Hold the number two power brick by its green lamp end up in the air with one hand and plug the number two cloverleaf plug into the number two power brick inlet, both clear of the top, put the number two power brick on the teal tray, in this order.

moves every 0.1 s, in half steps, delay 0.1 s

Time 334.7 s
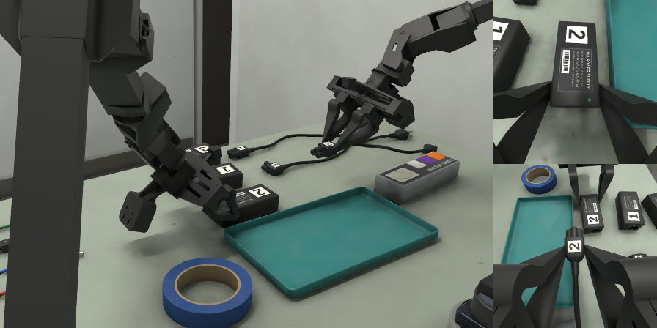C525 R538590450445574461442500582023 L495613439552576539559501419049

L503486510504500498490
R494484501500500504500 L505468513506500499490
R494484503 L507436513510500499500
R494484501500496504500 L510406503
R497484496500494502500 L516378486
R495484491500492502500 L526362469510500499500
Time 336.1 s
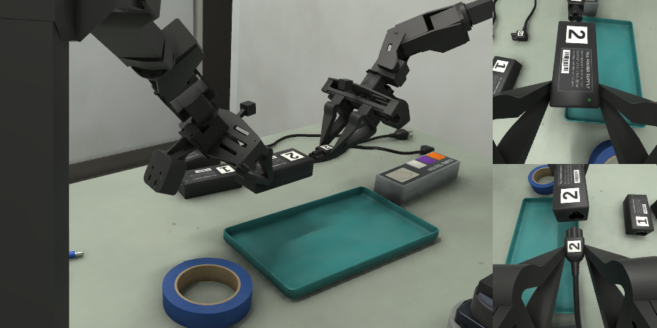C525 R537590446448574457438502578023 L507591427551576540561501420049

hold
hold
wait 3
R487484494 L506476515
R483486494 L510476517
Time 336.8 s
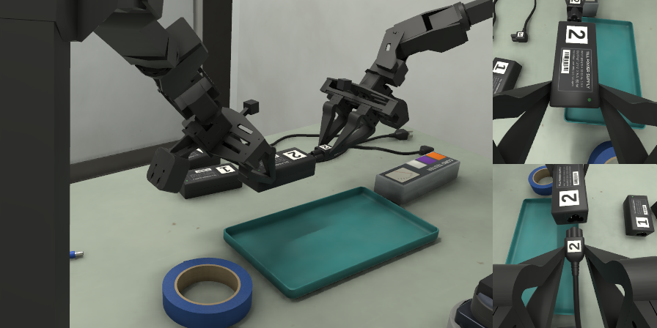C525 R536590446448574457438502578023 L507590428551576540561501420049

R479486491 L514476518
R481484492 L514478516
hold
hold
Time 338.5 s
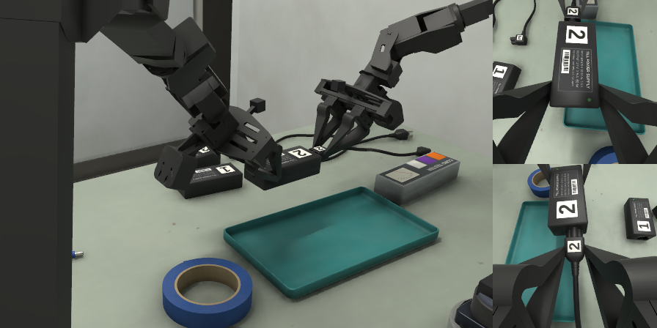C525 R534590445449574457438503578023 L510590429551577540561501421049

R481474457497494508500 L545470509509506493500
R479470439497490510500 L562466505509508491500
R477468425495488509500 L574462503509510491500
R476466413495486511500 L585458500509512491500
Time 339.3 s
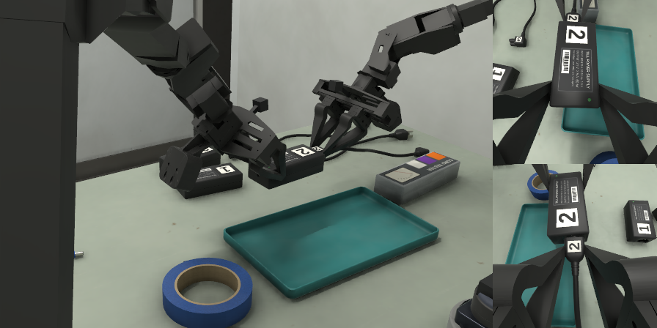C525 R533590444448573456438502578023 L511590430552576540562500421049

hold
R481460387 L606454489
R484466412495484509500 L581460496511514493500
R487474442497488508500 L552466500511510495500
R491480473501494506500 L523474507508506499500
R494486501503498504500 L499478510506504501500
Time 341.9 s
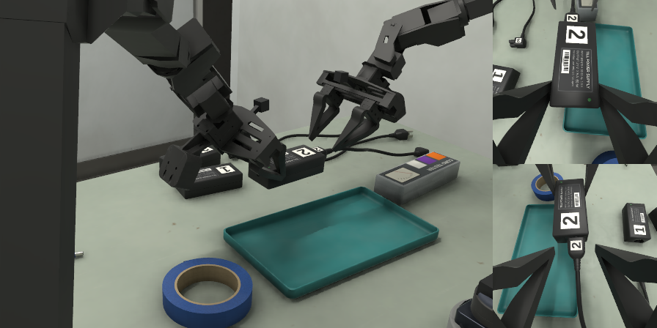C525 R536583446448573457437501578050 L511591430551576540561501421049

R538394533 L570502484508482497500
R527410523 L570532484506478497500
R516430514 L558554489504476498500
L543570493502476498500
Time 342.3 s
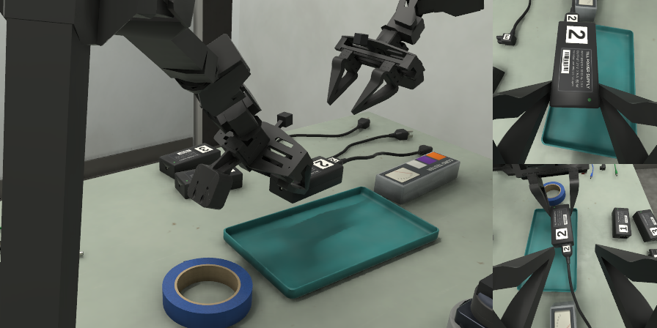C525 R543571451448573457437501578050 L523598426546576546570501429049

L527570497502478498500
L516556502504482498500
L507540505504486498500
L503524506502490498500
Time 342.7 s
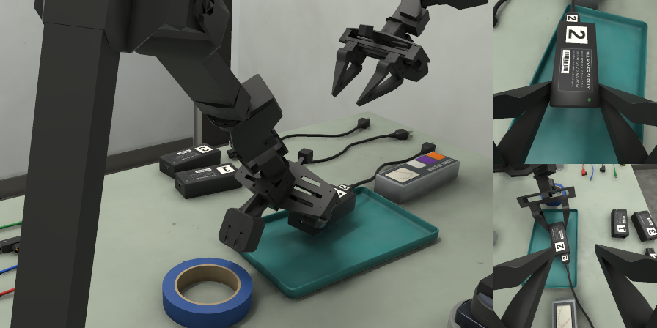C525 R543570452448573457437501578050 L526610425541576550577501436049

L502510504
L502500504
hold
hold
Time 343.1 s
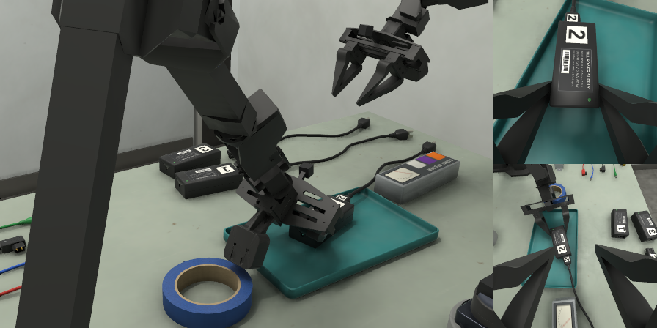C525 R543570452448573457437501578050 L526612425541576551578500438049

L502494502502498500516
hold
hold
L502494502
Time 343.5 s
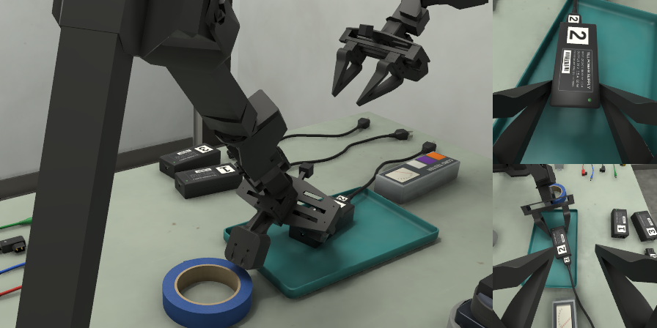C525 R543570452448573457437501578050 L526612425540576552579500438064

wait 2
L501476506504500498500
L501442510508500497500
L497412506
L489382495
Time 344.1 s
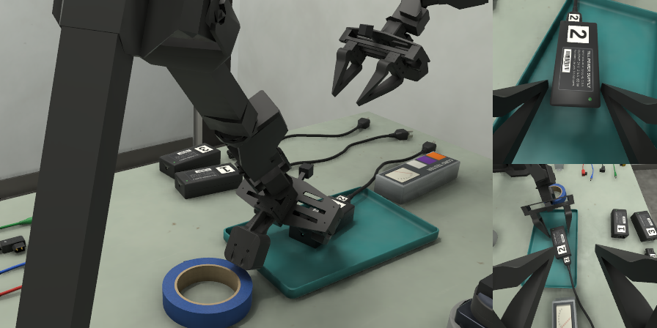C525 R543570452448573457437501578050 L526611425540576551579500439065

L480372483
L471376472
L470396468506502501500
L475416473
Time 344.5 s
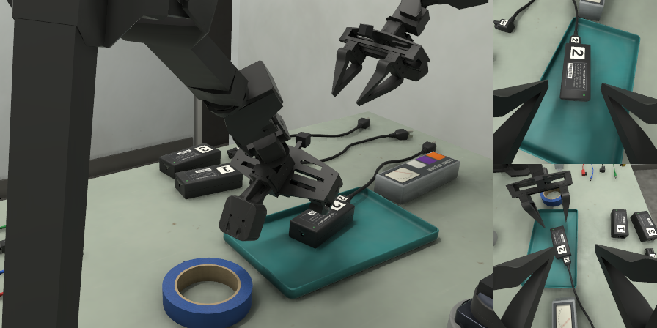C525 R543570452448573457437501578050 L522594421541575552579500439065

L482438482
hold
hold
hold
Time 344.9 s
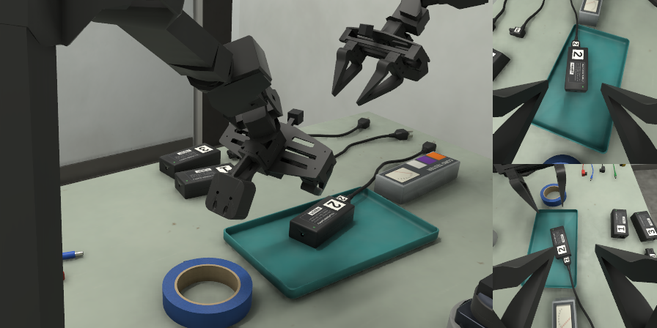C525 R543570452448573457437501578050 L520589419540575552579501438065

hold
hold
hold
hold
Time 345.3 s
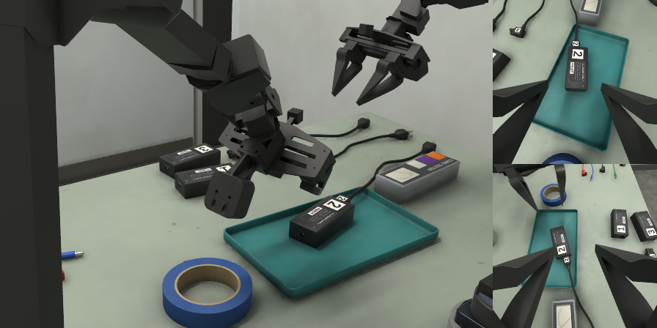C525 R543570452448573457437501578050 L520589419540575552578501438065

hold
hold
hold
hold
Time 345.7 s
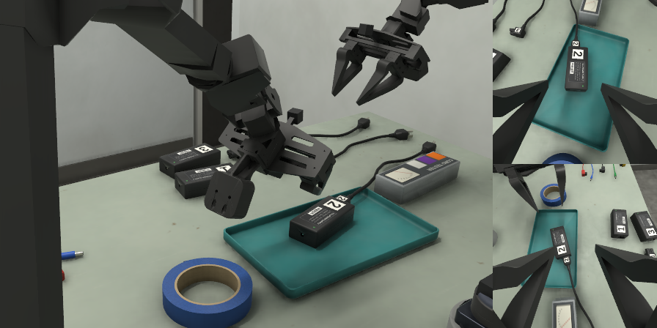C525 R543570452448573457437501578050 L520589419540575552578501438065

done
